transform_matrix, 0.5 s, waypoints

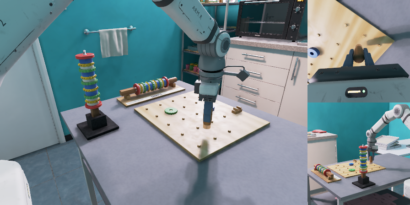R 684 34 80, 1 0 -100, -84 -54 -1, 27. Base. Camera 227 -328 389, 51 75 -42, 81 -58 -4
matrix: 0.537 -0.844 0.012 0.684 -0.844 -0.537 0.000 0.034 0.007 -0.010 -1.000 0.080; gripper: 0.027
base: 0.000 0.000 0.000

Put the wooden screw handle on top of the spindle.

matrix: 0.912 -0.409 0.007 0.581 -0.409 -0.912 0.006 0.136 0.004 -0.009 -1.000 0.225; gripper: 0.000
